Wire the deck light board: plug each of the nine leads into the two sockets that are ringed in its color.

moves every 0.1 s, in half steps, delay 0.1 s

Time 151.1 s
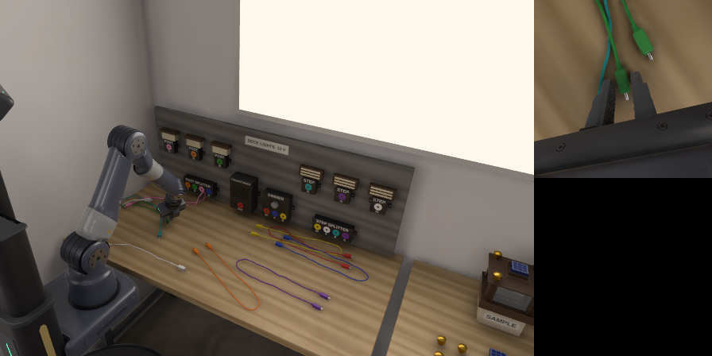C530 R398762602470588536577500564021e391642540

hold
hold
R500500500500500500479
hold
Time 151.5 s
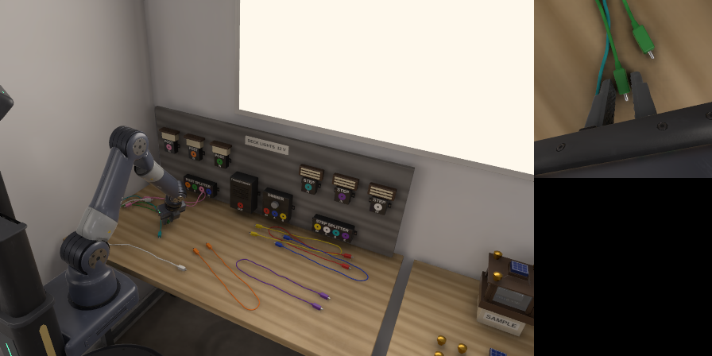C530 R398763602470588536577501564018e391642541

hold
hold
hold
hold
R485484484
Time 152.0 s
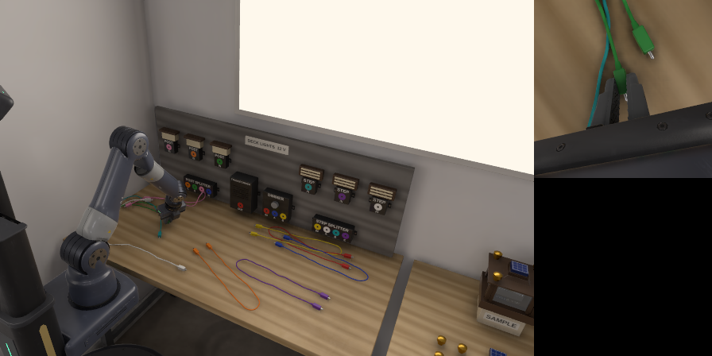C530 R398763602470588536577500564012e391642541

R470468469
R456450458
R451442452502498500500
R445436453
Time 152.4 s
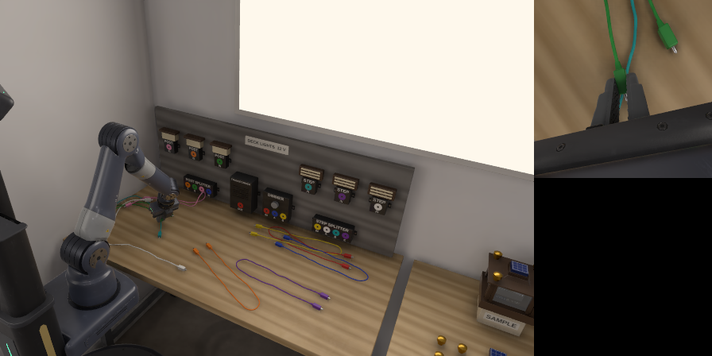C530 R390754594470588536577500564012e383634530

R442432456500496502500
R441428462
R441426469500494500500
R442428473500492500500
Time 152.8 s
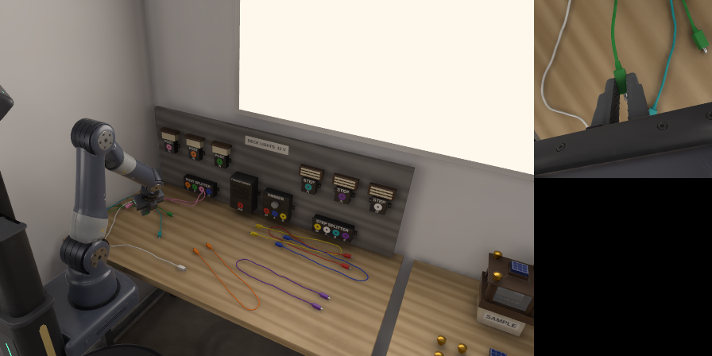C530 R377739586469588536575499566012e371626513

R446434478500494502500
R457448482500496502500
R468462487500496502500
R485478493
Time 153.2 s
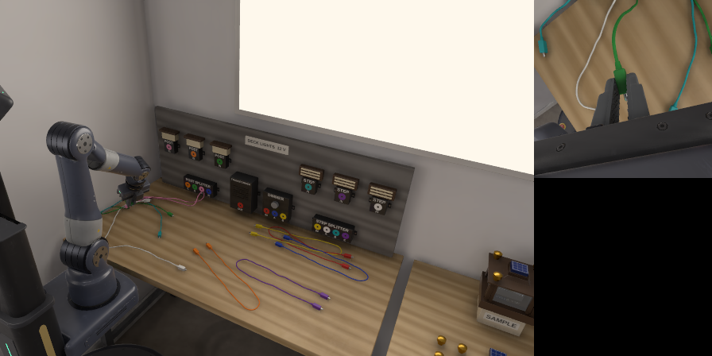C530 R367727582468588534572500569012e364623500

R497492497
hold
hold
hold
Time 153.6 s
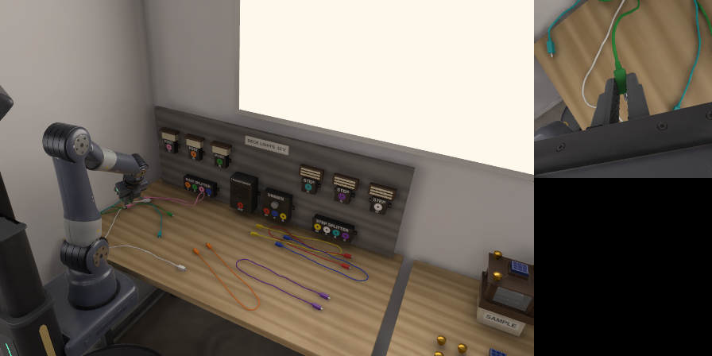C530 R367726581467588534572500569012e364623499

R502500500
hold
R502500500
hold
hold
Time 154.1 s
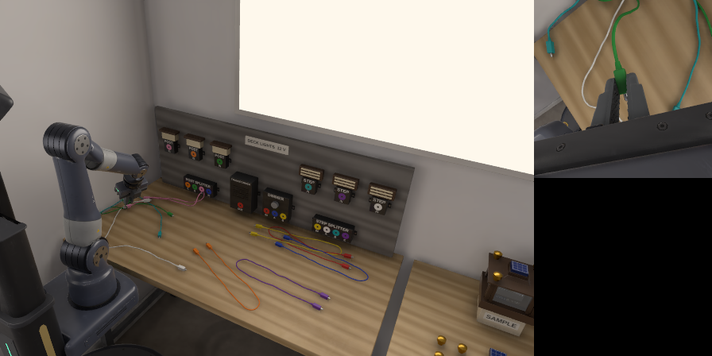C530 R367727582467588534572500569012e364623499

R507520495500502500500
R512544490500506500500
R518564485500510500500
R520574484500512498500
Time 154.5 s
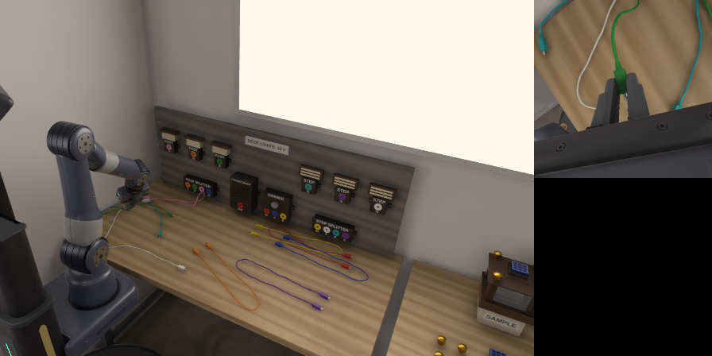C530 R369735580468588535575501566012e366624504

R522582484500512498500
R520584484500512500500
R520580486500510500500
R517574487500510500500
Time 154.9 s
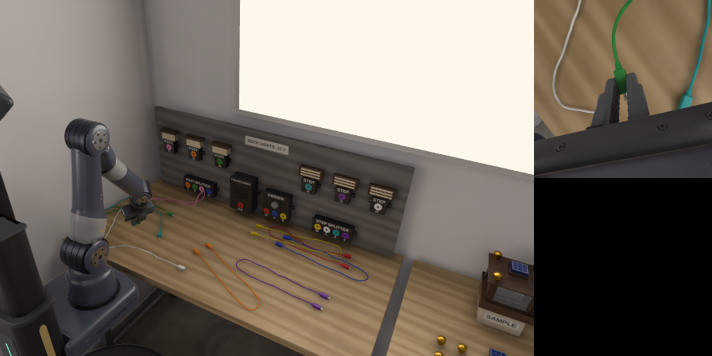C530 R373753577472588538580500560012e373627518

R514560491500508500500
R510542494500506498512
R505520497
R500506498
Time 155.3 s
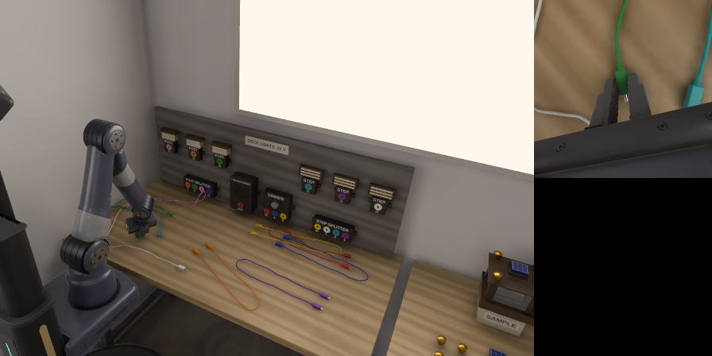C530 R375763576474588539583500556023e378632527

hold
R500496498
R504484493
R509470488
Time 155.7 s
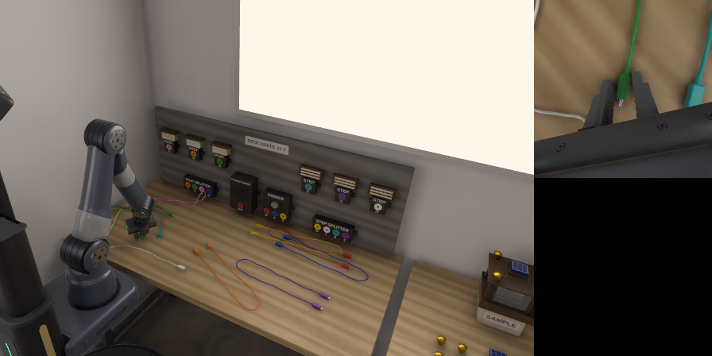C530 R376761575474588539583500556024e378631526

R512458482
R515452477
R515454479
R512462482
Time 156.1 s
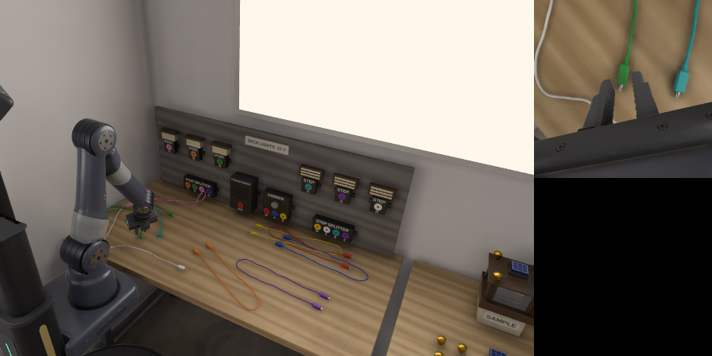C530 R379752571474588539583500556024e374626513

R506478489
hold
hold
hold
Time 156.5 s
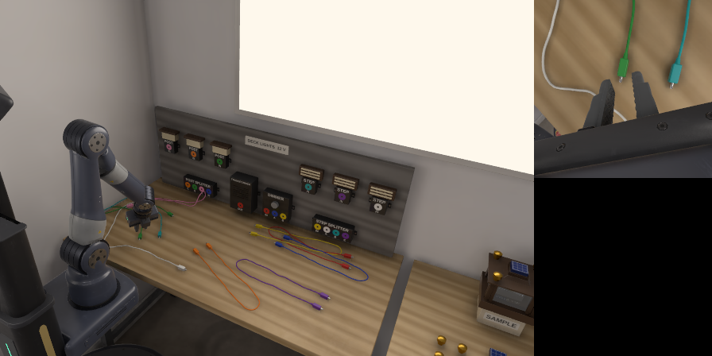C530 R379749570474588539583500556024e372625510

R487488512500506500500
R472476523500514500500
R461466530500522500500
R453462537500528502500
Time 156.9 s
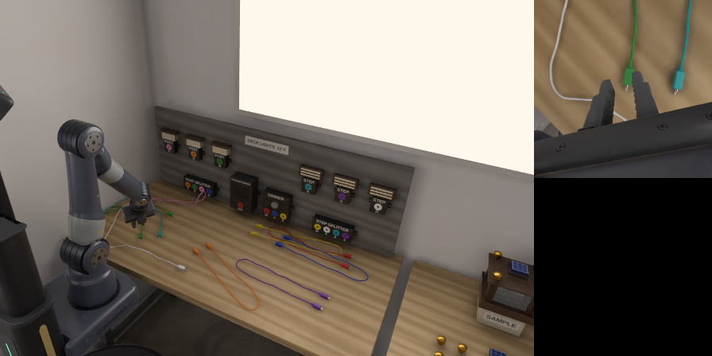C530 R374745574478588541588500547024e367624506

R448464542502530502500
R447468544502530500500
R447478544500530502500
R446486541500532502500
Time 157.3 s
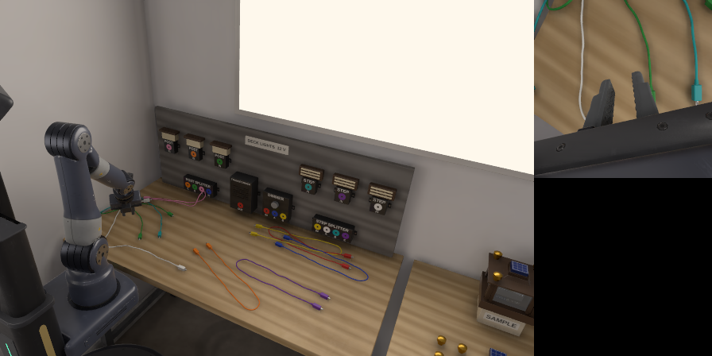C530 R363739583488589545596499527024e363624502

R446500541502532502500
R448510540502530502500
R451522538500528502500
R453532537502528502500
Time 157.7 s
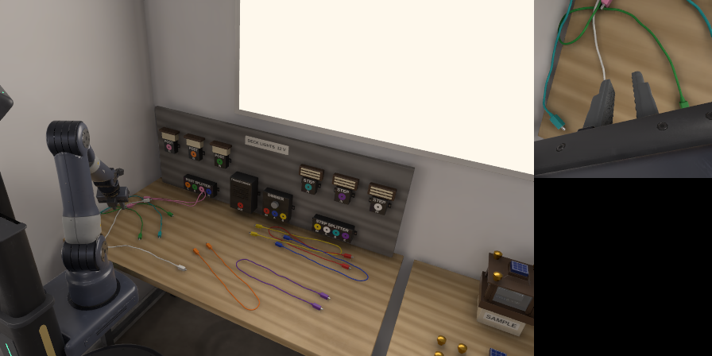C530 R352741592498589546600499505024e359625511

R453538535502528502500
R456542533500526502500
R463538529500522502500
R473532521502518502500
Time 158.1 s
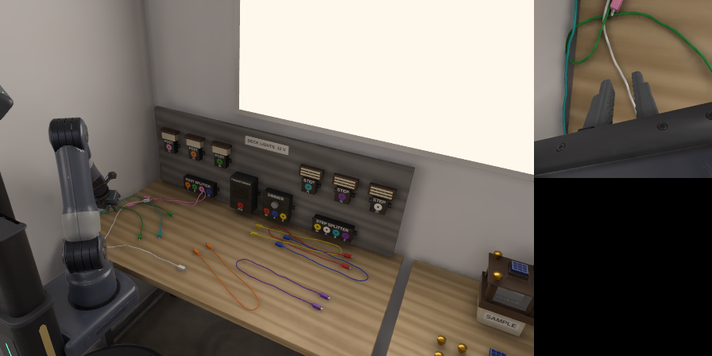C530 R342750600507589546599500486024e352629525

R483520513502512500500
hold
hold
hold
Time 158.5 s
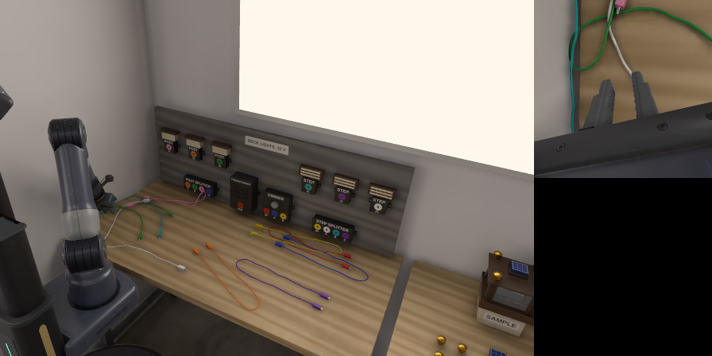C530 R340752601509588546598500481024e350631529

hold
hold
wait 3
R508512510
R514526521500500500497
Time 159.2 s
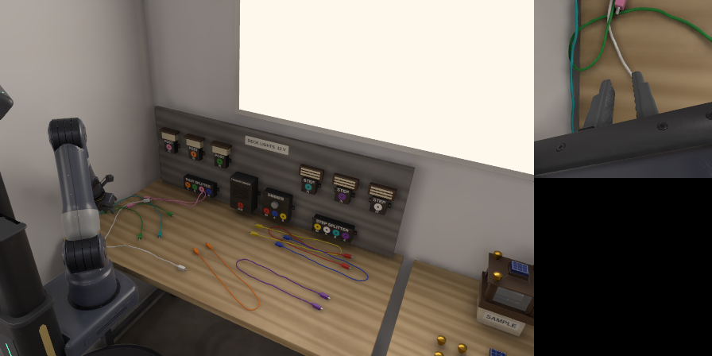C530 R341753602509588546598500481024e350632530

R515538524
R514540521
R509536514
R505528505
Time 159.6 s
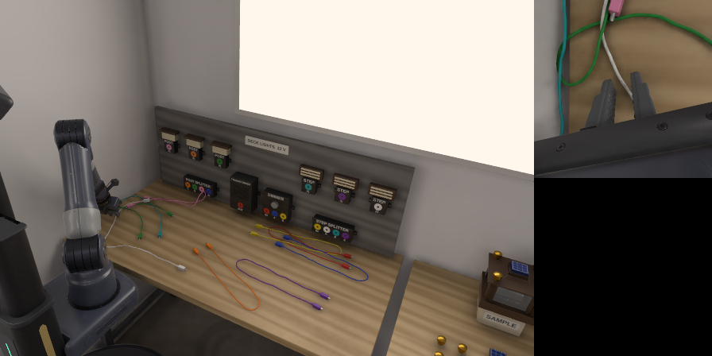C530 R343762607509588546598500481021e349637540

R500514500
R500504498
R500500498500500502500
R500500498500500502479
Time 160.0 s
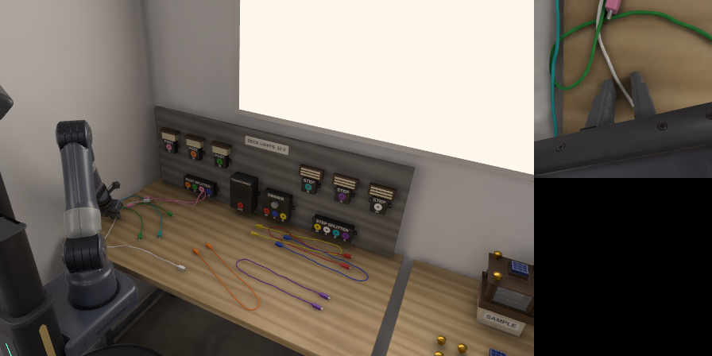C530 R343763607509588546598500481021e349638541

hold
hold
hold
hold
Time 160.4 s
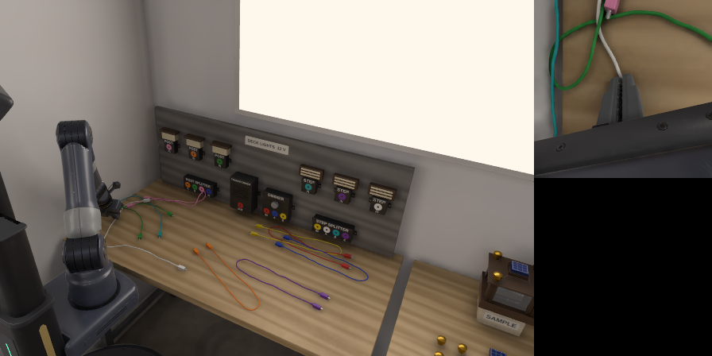C530 R343763607509588546598500481002e349638541

hold
hold
hold
R498496489
R494490480498500500500
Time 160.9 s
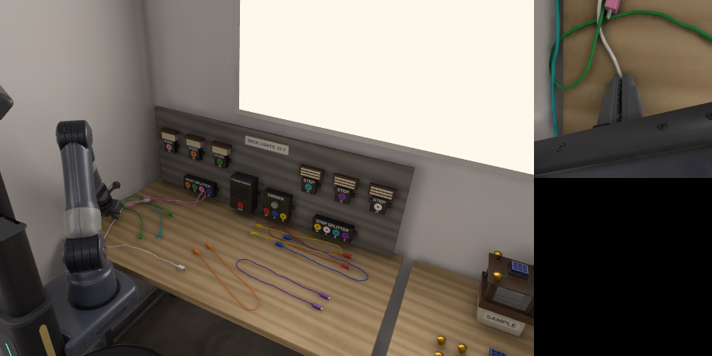C530 R343763607509588546598500481002e349637541

R490488469496502501500
R488492462491504502500
R487496458489504504500
R486498454487506503500
